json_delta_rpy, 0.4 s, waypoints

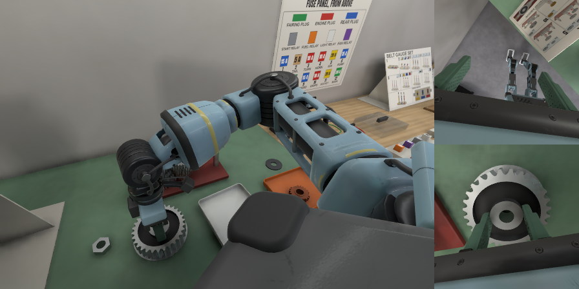R 443 -218 36, 1 -1 -100, -86 50 -1, 50. L 426 261 398, 0 0 -100, 0 -100 0, 110. Base. Head -54 36. Camera 155 -71 492, 48 -65 -58, -81 -59 0

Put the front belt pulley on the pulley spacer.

{"right": {"position": {"x": 0.0, "y": 0.0, "z": 14.0}, "rotation": {"roll": 0.3, "pitch": -0.3, "yaw": 0.0}, "grip": 0.36}, "left": {"position": {"x": -1.0, "y": 1.0, "z": 0.6}}, "base": {"forward": -0.4, "left": -0.3, "turn_left": 0.0}, "head": {"pan": 0.9, "tilt": -0.1}}
